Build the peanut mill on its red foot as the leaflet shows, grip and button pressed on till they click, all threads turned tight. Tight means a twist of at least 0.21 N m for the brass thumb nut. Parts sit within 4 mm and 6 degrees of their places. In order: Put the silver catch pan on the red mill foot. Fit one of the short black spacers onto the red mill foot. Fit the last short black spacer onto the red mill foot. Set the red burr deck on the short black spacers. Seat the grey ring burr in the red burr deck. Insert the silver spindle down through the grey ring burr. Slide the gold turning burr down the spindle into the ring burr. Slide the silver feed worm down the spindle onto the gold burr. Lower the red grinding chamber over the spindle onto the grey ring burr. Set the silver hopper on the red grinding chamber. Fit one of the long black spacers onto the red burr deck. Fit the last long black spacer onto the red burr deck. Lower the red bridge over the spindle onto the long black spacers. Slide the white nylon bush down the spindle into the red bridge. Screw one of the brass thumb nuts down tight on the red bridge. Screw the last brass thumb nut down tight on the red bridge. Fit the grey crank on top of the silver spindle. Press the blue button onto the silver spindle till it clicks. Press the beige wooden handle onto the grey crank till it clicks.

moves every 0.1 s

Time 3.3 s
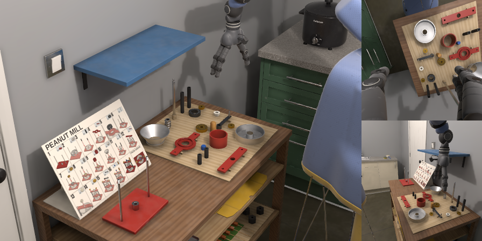C530 R553759806500600500419500441152t500408677i515590678m485590678e656648831

R500499498t500501500i500499500m500499500
R502501495500497500500t500509500i500491500m500491500
R505504490500493500500t500512500i500488500m500488500
R510511482501488500500t500511500i500489500m500489500
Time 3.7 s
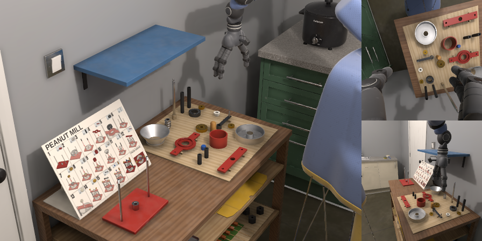C530 R554761804500600500424500435139t500418677i515580679m485580679e657648831

R516520474501483500500t500509499i500490499m500490499
R519529468501477501500t500507500i500489500m500489500e501508506
R521537466500473501500t500506500i500489500m500489500e498510506
R521542466500472500500t500506500i500489500m500489500
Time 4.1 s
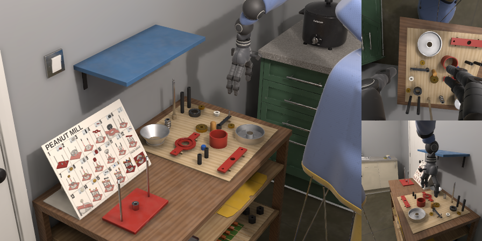C530 R562773792499600501448500415120t500426677i515569678m485569678e657650833

R520546468500471500500t500507500i500489500m500489500
R517549472500471500500t500507500i500489500m500489500e484522508
R515552476500471499500t500508500i500489500m500489500e480524506
R512550480499474499500t500508500i500489500m500489500e479526506
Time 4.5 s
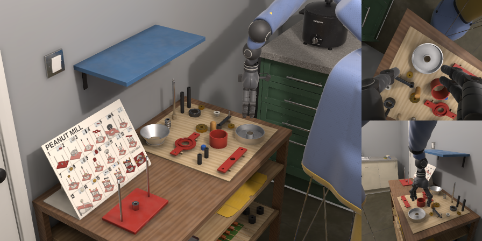C530 R571798779500600501495501400096t500436677i515554678m485554678e649659835

R508545483499477500500t500509500i500488500m500488500
R506536488500482500500t500509500i500488500m500488500
R503526492500487500500t500509500i500488500m500488500
R501514496500492500500t500509500i500490500m500490500
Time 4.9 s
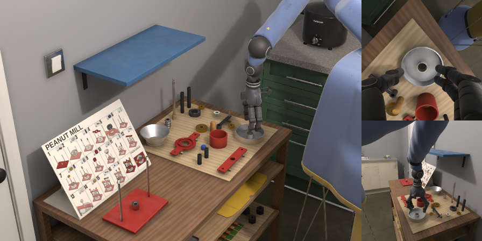C530 R573813775500600500520500402071t500446677i515540678m485540678e641668836

Rt500511500i500495500m500495500
R500499499t500511500i500496500m500496500
R500499499t500512500
Rt500504499i500495499m500495499
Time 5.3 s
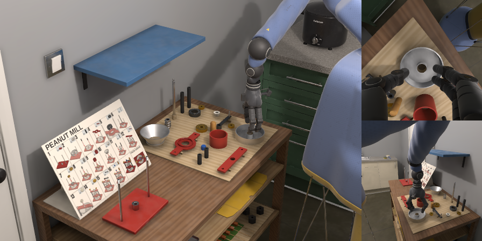C530 R573813775500600500521500402055t500458677i515536678m485536678e640669837

Rt500513497i500488497m500488497
Rt500505499i500497499m500497499
R499498498t500502501i500503501m500503501
Rt500497501
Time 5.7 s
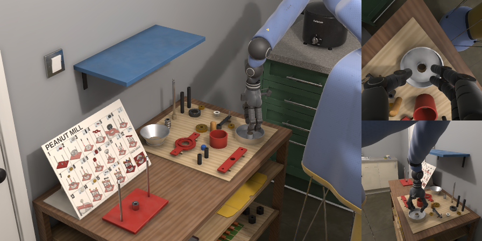C530 R573813775500600500521500402045t500465676i515532678m485532678e640669837

R499498498i500505501m500505501
Rt500499500
hold
R500501499
R500508501
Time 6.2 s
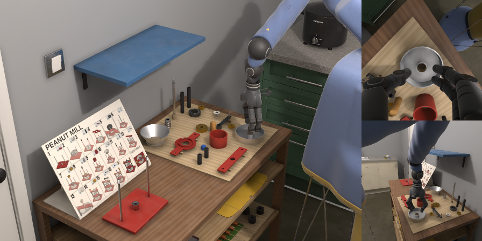C530 R573813775500600500521500402049t500463676i515535678m485535678e640669837

R500515502e498511505
R500519501e495514504
R500520499e493517504
R500517498e495514504
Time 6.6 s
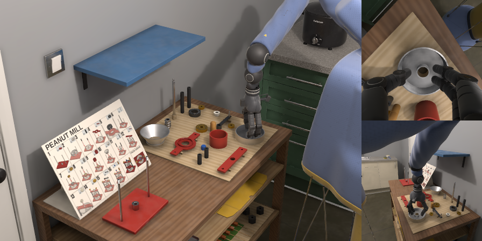C530 R573821776500600500521500402049t500463676i515535678m485535678e637675838

R500512498e497511504
R501506498e499506503
Re500503502
R500502499
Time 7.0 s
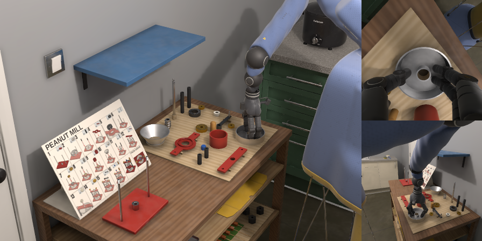C530 R573824775500600499521499402049t500463676i515535678m485535678e637677838

hold
Rt500505500i500496500m500495500
R500499499
R501496499i500495500
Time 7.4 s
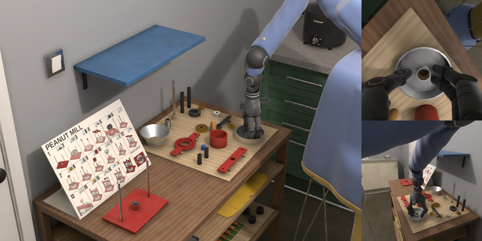C530 R573824776500600500521500402043t500466676i515533678m485532678e637677838

Rt500505500i500496500m500495500
R500497499t500505500i500496500m500495500
Ri500496500
Rt500505500i500496500m500495500
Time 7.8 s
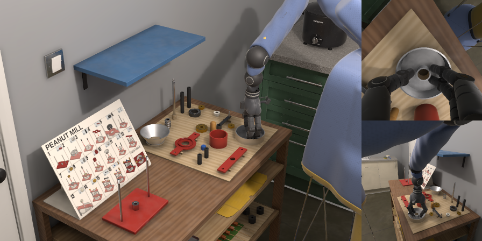C530 R573823776500600500521500402033t500472676i515528678m485527678e637677838

Rt500505500i500496500m500499500
Ri500496500m500501500
Rt500499500i500496500
Rt500501500i500499500m500499500
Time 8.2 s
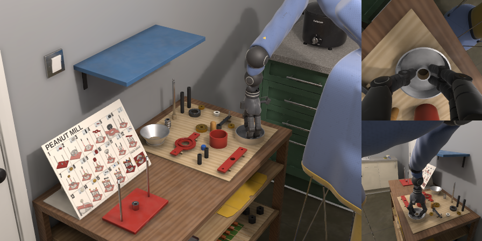C530 R573823776500600500521500402028t500475677i515525678m485527678e637677838

Rt500506498i500496499m500494499
Rt500511497i500494498m500491498
Rt500507498i500497499m500495499
Rt500507498i500495499m500495499
R500497499t500509497i500494498m500493498
R500489499
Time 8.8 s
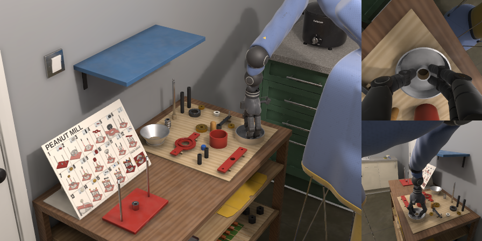C530 R573823776500600500521500402025t500477676i515524678m485525678e637676838

R500479498i500492498m500492498e509486499
R500471498t500509497e512480497
R499468499t500510497e514479497
R500474499t500511496i500491497m500491497e512484499
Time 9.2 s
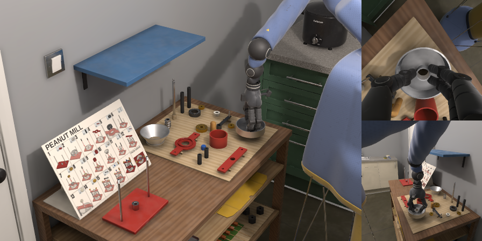C530 R573812776500600500521500402025t500477676i515524678m485525678e641668836

R500482499t500513496i500490497m500490497e508490499
R499491499m500489497e504496500
R499497499500500500500t500513495e502500501
hold
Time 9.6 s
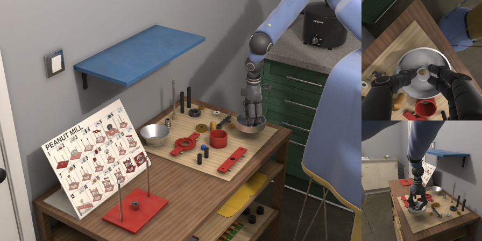C530 R573808776500600500521500402024t500477676i515524678m485525678e643665836

hold
R500498498
hold
hold
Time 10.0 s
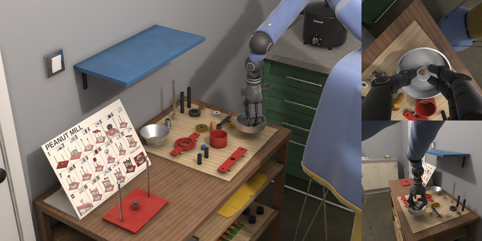C530 R573808776500600500521500402024t500477676i515524678m485525678e643665836

R500499498
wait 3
R500497499
R500494499e502497502
R500490498e501493502
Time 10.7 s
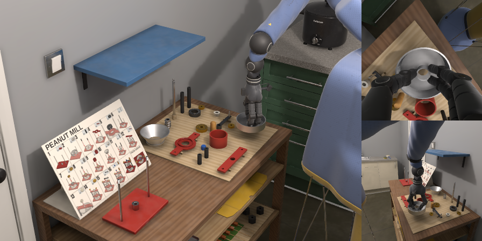C530 R573807776500600500521500402024t500477676i515524678m485525678e643664836

R500487498e500489502
R500484498e501486502
R500480499e502483501
R500476499e503481501
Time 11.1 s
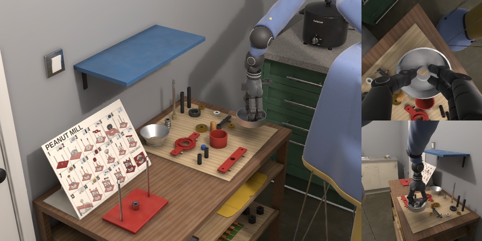C530 R573800775500600500521500402024t500477676i515524678m485525678e643658836

R500475499e503480501
R500477498e502481501
R500479498e501482502
R500480499e500482502
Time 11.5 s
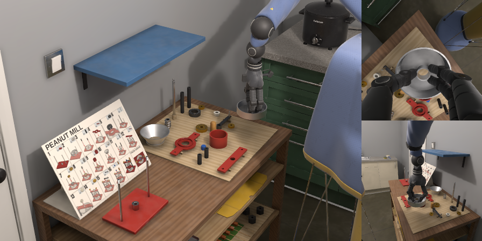C530 R573790775500600500521500402024t500477676i515524678m485525678e644648836

R499478499e501481502
R499479498e501482501
R500480498e501483501
R500481499e501483502
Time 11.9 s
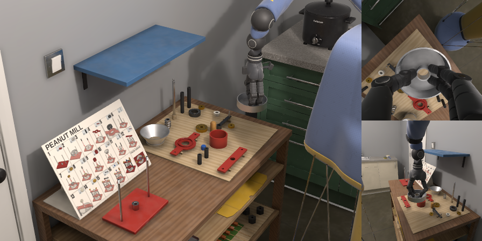C530 R573781775500600500521500402024t500477676i515524678m485525678e644640835

R500479499e502482502
R500480498e501483502
R500479498e501482502
R500479499e501482502
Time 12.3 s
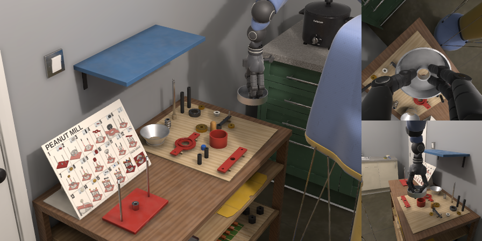C530 R573773775500600500521500402024t500477676i515524678m485525678e644631836

R500478499e502481502
R500479498e501481501
R500479498e501482501
R500480498e501483502
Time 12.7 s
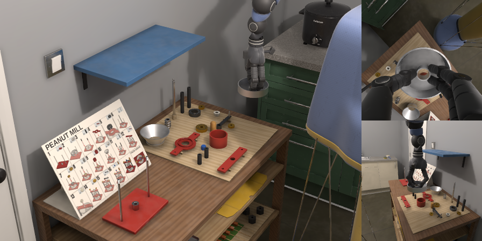C530 R573764775500600500521500402024t500477676i515524678m485525678e644622835

R499480499e501483502
R499480499e501483502
R500479498e501482502
R500478498e501481502
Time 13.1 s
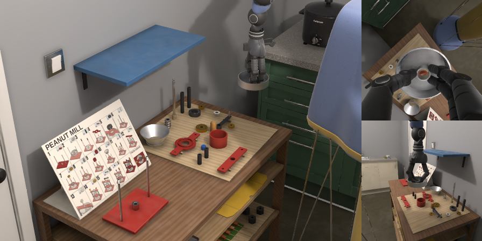C530 R573755776500600500521500402024t500477676i515524678m485525678e644614836

R500478498e501480501
R500479498e501481501
R500478498e502482502
R500479499e502482502
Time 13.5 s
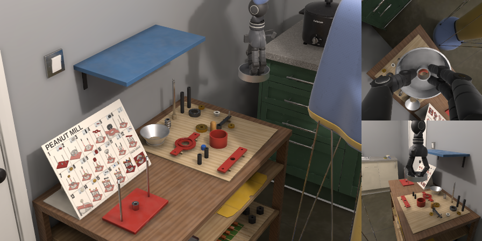C530 R573746775500600500521500402024t500477676i515524678m485525678e644604836

R500480499e501482502
R499479498e501482502
R499478498e501482502
R500479498e501481502
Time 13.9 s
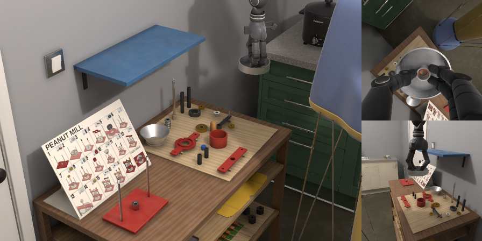C530 R573738776500600500521500402024t500477676i515524678m485525678e644596836

R500481498e500482502
R500484498e499485502
R500488498e500490502
R499492499e501495502
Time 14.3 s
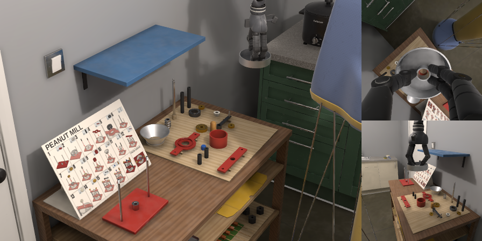C530 R573731775500600500521500402024t500477676i515524678m485525678e643589836

Re502499502
hold
R500498498t500512496i500489496m500488496
hold
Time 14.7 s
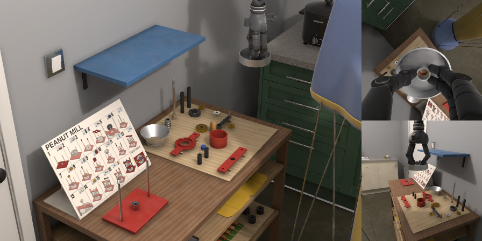C530 R573731776500600500521500402024t500477676i515524678m485525678e643588836

hold
B500500501
B498501506
B496504515
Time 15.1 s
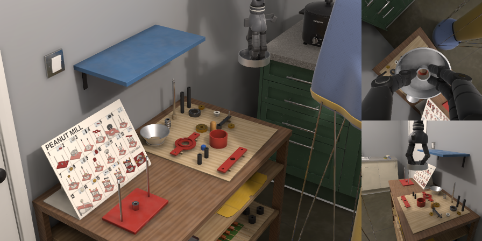C530 R572731774500600500523500403024t500477676i515524678m485524678e642588835

B493506526
B490508536
B488510545
B486512553
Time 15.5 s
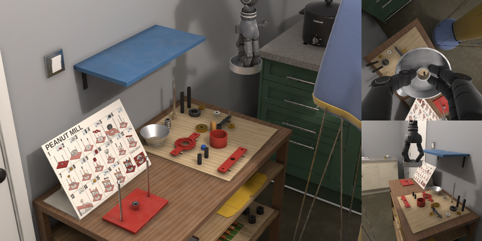C530 R561731755500600500534500406024t500477676i515524678m485524678e625588826

B484513560
B482514567
B480515572
B479516576
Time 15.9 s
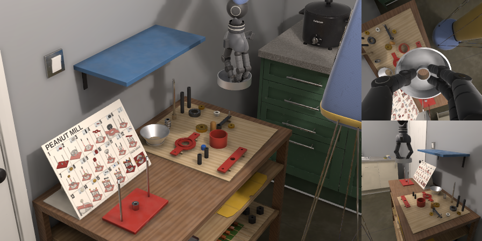C530 R547731721500600500553500415024t500477676i515524678m485524678e596588805

B478517578
B478517579
B479517579
B479516576
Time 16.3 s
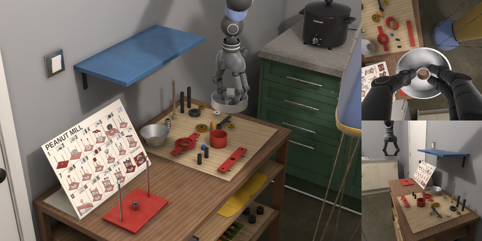C530 R540730684500600500570500428024t500477676i515524678m485524678e568588772

B480516572
B482515568
B483513562
B485512555
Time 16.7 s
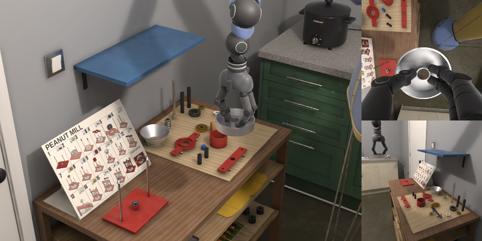C530 R543731643500600500584500446024t500477676i515524678m485524678e551588739

B487511547
B490508538
B492506528
B495504518
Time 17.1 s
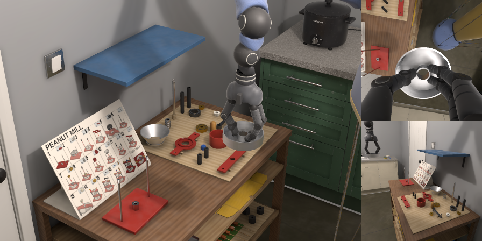C530 R547731624500600500590500455024t500477676i515524678m485524678e544588718

B498502508
hold
hold
hold
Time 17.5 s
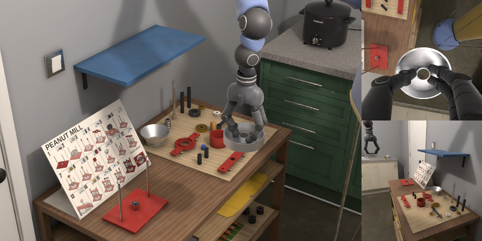C530 R547731623500600500590500456024t500477676i515524678m485524678e543588716

hold
hold
R491503503500506500500
R479508510500513500500
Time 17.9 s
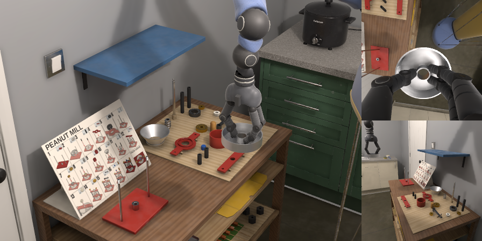C530 R544732624500600500587500450024t500477676i515524678m485524678e543589716

R467513516500522500500
R457516520500529500500e495521520
R452518522500533500500e495523520
R450517522500535500500e494526518
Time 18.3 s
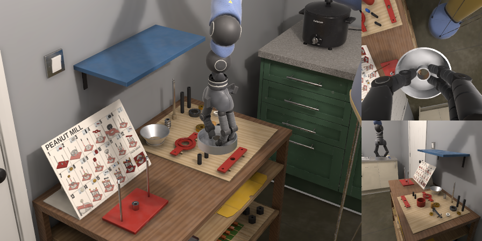C530 R527739632501600500562499422024t500477676i515524678m485524678e541598725

R449518523500535500500e494527517
R449518522500535500500e494528514
R449518522501535500500e493530511
R449518523501535500500e493529507
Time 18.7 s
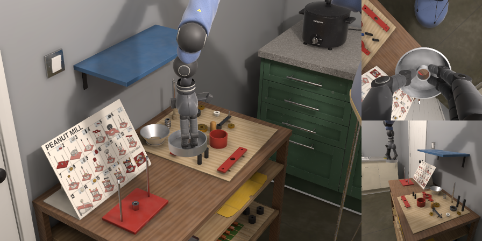C530 R501749644503600500506500400024t500477676i515524678m485524678e538610731

R448519522501535501500e493529504
R448519521501535501500e492531501
R449519521501535501500e492532499
R449520521501535501500e492532496
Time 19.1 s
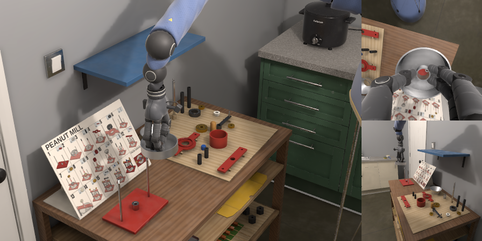C530 R477758654503600500454501411024t500477676i515524678m485524678e535622732

R449522521501535501500e491535491
R450522520501534502500e491536488
R455521518501531503500e492535487
R461519515501527503500e493530485
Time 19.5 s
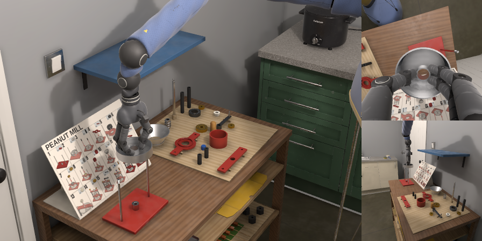C530 R456769663502600500417502444024t500477676i515524678m485524678e531636728

R473516510500518502500e495523487
R484512505500508502500
R493505501501503502500
R499499499
